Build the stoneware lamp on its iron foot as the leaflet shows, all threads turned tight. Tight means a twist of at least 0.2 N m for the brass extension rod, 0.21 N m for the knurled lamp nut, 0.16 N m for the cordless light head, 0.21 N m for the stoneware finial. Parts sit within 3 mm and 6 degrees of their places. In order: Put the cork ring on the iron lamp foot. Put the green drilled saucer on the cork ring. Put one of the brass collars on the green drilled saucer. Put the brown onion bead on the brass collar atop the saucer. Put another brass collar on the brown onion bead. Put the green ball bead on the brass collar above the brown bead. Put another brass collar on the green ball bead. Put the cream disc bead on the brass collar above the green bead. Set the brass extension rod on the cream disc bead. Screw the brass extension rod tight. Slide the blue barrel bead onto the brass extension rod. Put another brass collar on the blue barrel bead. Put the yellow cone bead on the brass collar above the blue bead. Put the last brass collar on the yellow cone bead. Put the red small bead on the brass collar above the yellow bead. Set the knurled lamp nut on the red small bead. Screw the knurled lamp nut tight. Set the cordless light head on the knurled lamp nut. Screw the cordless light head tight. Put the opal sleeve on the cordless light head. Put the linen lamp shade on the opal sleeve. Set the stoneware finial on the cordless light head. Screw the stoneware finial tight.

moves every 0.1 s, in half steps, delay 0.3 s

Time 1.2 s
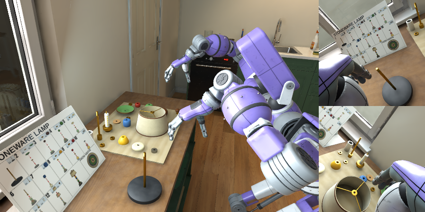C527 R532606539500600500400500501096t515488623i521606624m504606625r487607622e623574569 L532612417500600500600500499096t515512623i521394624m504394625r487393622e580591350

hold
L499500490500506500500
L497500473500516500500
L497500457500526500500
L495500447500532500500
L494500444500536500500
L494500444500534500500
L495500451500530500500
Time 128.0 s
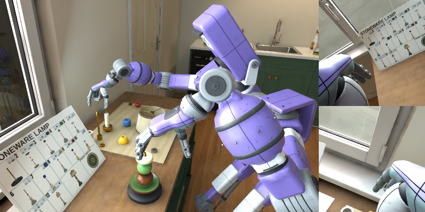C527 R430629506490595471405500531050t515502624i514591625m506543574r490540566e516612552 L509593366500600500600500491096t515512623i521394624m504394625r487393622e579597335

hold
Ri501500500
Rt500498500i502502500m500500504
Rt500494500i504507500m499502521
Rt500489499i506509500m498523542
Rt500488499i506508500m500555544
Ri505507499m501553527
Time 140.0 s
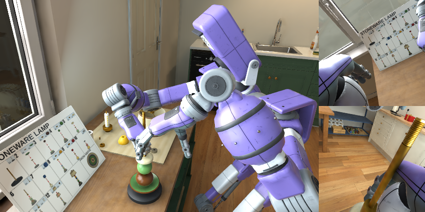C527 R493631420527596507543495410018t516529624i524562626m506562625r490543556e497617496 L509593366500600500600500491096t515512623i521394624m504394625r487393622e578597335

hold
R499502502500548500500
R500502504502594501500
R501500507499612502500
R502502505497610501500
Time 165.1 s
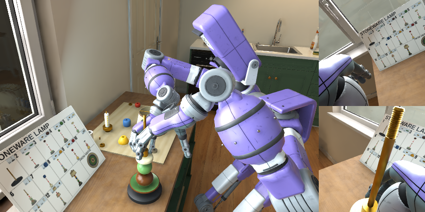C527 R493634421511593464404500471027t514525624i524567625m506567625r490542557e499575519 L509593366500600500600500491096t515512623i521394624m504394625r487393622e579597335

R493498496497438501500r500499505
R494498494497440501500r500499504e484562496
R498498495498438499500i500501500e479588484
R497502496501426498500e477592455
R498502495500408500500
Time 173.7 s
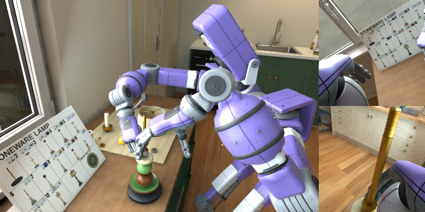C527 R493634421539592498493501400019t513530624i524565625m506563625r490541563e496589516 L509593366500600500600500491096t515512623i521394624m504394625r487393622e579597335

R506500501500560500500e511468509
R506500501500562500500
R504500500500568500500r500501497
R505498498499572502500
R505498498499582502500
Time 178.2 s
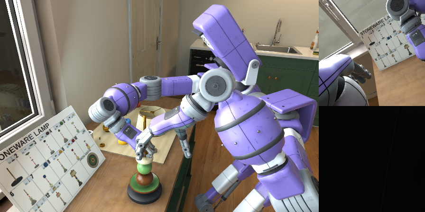C527 R493634420523592532582500442028t515525624i524569625m506568625r490540566e497594478 L509593366500600500600500491096t515512623i521394624m504394625r487393622e578597335

R499500502500520500500t500503499i500499500m500498499
R496502503500556500500t500509498i499498499m500495499r500500499
R494502506499592502500t501512497i499497499m500494499r500500497e483504630
R497500510497608501500t501510498i499497499m500496499e492496649
R500500509498610499500t502510497i499496498r500500497e510486647
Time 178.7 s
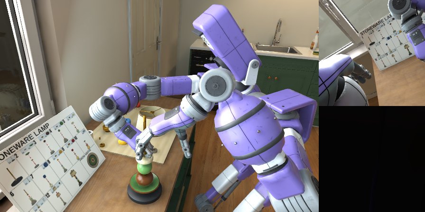C527 R493634420525592530576500435022t515528625i524564626m506565625r490540566e496594482 L509593366500600500600500491096t515512623i521394624m504394625r487393622e578597335

R501500507498602499500t502511497i499494498m499495498r500500497e517476617
R502500505498590499500t502513496m499494497e522454588
R503500504498582499500t502514496i499493498m500493497r500500497
R503500504498570499500m500494498r500501497
R503500504498564499500e516448520
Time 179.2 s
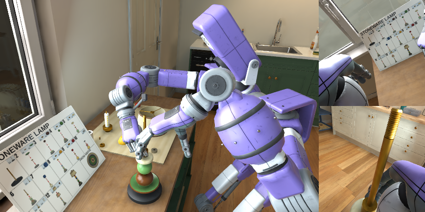C527 R493634420538592498493501400019t515530624i523565625m506563625r490540562e495592516 L509593366500600500600500491096t515512623i521394624m504394625r487393622e578597335

R503500502498564499500r500501498
R503500502500566500500
R504500500500570500500e497482480
R504500500500572500500t503514496r500501499
R505500498500586500500e484484434
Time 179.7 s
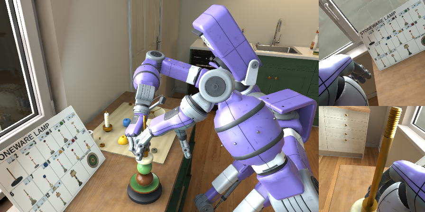C527 R493634421529592473432500426019t514530624i523564625m506563625r490541558e500578526 L509593366500600500600500491096t515512623i521394624m504394625r487393622e578597335

R505500498500602500500
R505500496502610501500e486476364
R505500496502614501500
R503498495502580501500
R500498496502534501500
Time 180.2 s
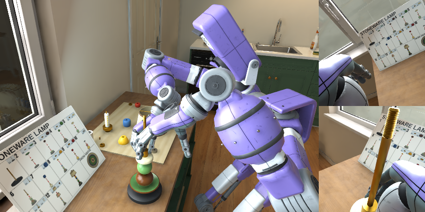C527 R494634421503592460400501494019t514530624i523564625m506563625r490542556e498574513 L509593366500600500600500491096t515512623i521394624m504394625r487393622e578597335

Rt505514496i499494499m500493497r500501499
hold
Rt505513497i500495499m500494498
Rt502506499i500498499m500497499
R497500498502498501500t499500500i500500499m500501500r500499501
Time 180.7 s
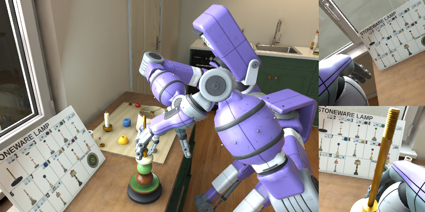C527 R494634421481592465413501549019t513530624i523564625m506563625r490543556e497573491 L509593366500600500600500491096t515512623i521394624m504394625r487393622e578597335

R497500498502492501500t500499500i500501500e502494505
R497500498502488501500t500499500i500502500m500502500
R495500502501458498500t501498500i500503500m500502500
R492500502501418498500t501498500i500503500m500503500e498506611
R494500503500394500500i500501500
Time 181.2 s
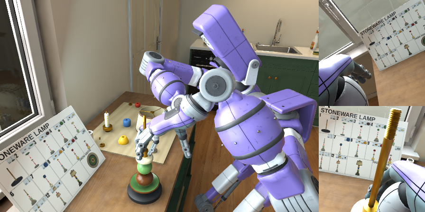C527 R494634421482592465411500545022t513528624i524565625m506565625r490542556e498572492 L509593366500600500600500491096t515512623i521394624m504394625r487393622e578597335

R495498502500388500500e515522630
R493500501500402500500m500501500r500500501
R493498501499422502500i500501500r500499505e517496555
R494500499500430500500t501499500r500498506
R495498497498434499500r500498506
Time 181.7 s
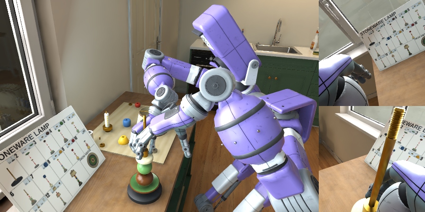C527 R493634421514592464406501466027t514526624i524567625m506568625r490542557e498575518 L509593366500600500600500491096t515512623i521394624m504394625r487393622e578597335

R495498497498438499500r500499504
R495500497500440500500r500500503e486554497
R496500495500440500500e480578487
R496500495498430499500e477596467
R498500495500412500500r500500501
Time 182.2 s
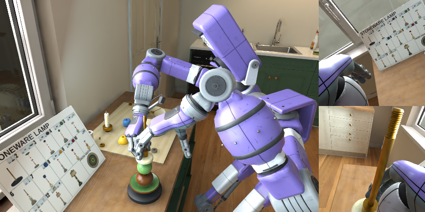C527 R493634421532592479444500417029t515525624i524568625m506568625r490540564e500576525 L509593366500600500600500491096t515512623i521394624m504394625r487393622e578597335

R501500494500400500500
R502500492500394500500
R503502490500388500500
R505502491502390501500e512486347
R506500494501406503500e519474367
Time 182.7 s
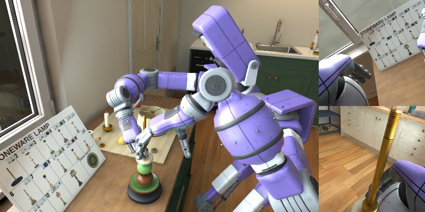C527 R493634420538592508521500402029t515525624i524568625m506569625r490540566e494595511 L509593366500600500600500491096t515512623i521394624m504394625r487393622e578597335

R504496497501446503500
hold
hold
hold
hold
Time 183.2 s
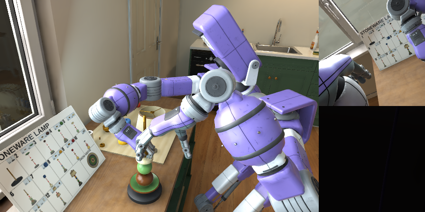C527 R493634420523592531582499442029t515525624i524568625m506569625r490540566e497595479 L509593366500600500600500491096t515512623i521394624m504394625r487393622e578597335

Rt500502500m500498500
Rt500505500i500496500m500495500
R500502500500502500500t500505500
R498500499500506500500t500505500m500495500
R498500499500510500500t501500500i500496501m501500500
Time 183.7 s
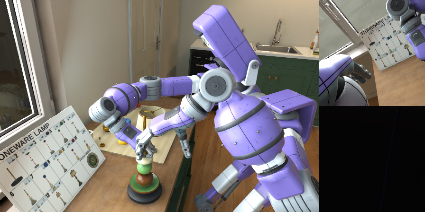C527 R493634420522592531582500442027t515526624i524568625m506567625r490540566e497594479 L509593366500600500600500491096t515512623i521394624m504394625r487393622e578597335

R499500502500520500500t500502499i500499500m500498499
R498502503500556500500t501508498i499498499m500496498r500500498
R494502506500592500500t501514496i499496498m499493497r500500497e484504628
R495500509500610500500t502516496i499495498e493494647
R498500508498610499500i499494498m500494498r500500497e507486639
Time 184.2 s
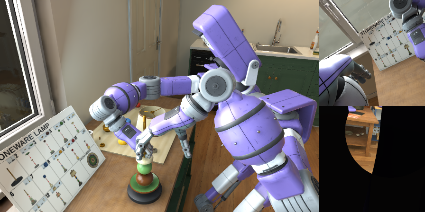C527 R493634420526592528573500431022t515527625i524564626m506564625r490540566e496595482 L509593366500600500600500491096t515512623i521394624m504394625r487393622e578597335

R501498507497600498500r500500497e517476617
R502498505498588499500e522454588
R503500504498582499500r500501497
R503500504498570499500
R503500502498564499500e515452522
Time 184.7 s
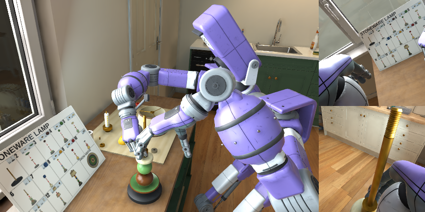C527 R493634421538592495485501401019t515530624i523564625m506563625r490540561e495592516 L509593366500600500600500491096t515512623i521394624m504394625r487393622e578597335

R503500502500564500500r500501497e512450507
R503500502500566500500
R504500500500570500500
R503498499500574500500e490488460
R504500497500586500500
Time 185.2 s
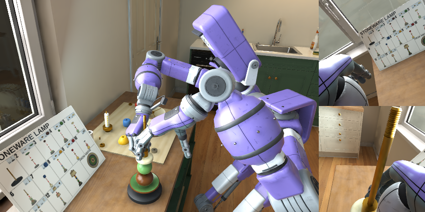C527 R493634421527592472428500431019t514530624i523564625m506563625r490542557e500578526 L509593366500600500600500491096t515512623i521394624m504394625r487393622e578597335

R504500497500600500500t503513496r500501499e482478396
R505500496500612500500
R503500495502610501500e498486352
R503498495502580501500
R500498496503534502500
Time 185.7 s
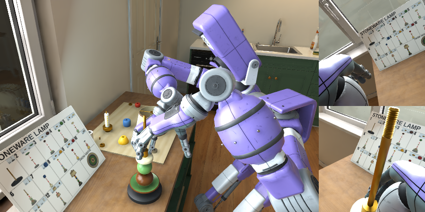C527 R494634421499592460400501505019t514530624i523564625m506563625r490543556e498574512 L509593366500600500600500491096t515512623i521394624m504394625r487393622e578597335

hold
hold
R497498498500500500500t505512497
R496498500500496500500t502506499i500498500m500497499
R496498500502492501500t500499500i500501500m500501500
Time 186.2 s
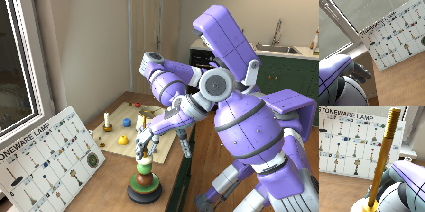C527 R494634421481592465413500549019t513530624i523564625m506563625r490543555e498573491 L509593366500600500600500491096t515512623i521394624m504394625r487393622e578597335

R497500498502482501500t500499500
R494500499501448498500t500499500i500502500m500502500
R492500502501412498500t500499500i500503500m500502500e500510615
R494500503500394500500t500497500i500504500m500503500e509514636
R494500503502390501500t501496500i500504500m500505500r500498505
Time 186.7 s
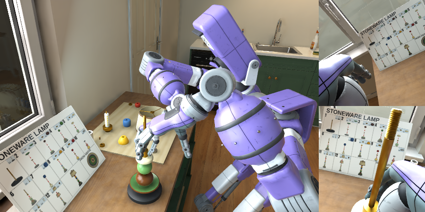C527 R494634420485592463407500537022t512528624i523565625m506565625r490543555e497573494 L509593366500600500600500491096t515512623i521394624m504394625r487393622e578597335

R493500501499408502500t502496500r500499505e520506580
R494500499498424499500t502498500r500499505
R495498497500430500500i500501500r500499506
R494498499500436500500
R492498498498438499500r500499504
